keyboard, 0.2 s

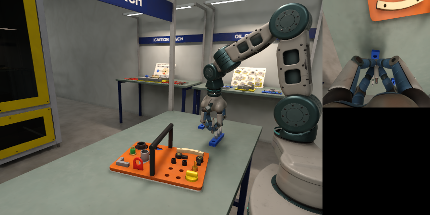R 243 313 837, 9 98 17, -31 -14 94, 11, tips 0 -15 157, 15 0 157, 0 15 157, -15 0 157. Base. Camera 413, 0 26 97, 100 -1 0

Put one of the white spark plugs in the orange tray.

> a23 r3 s27 k2 q12 x11
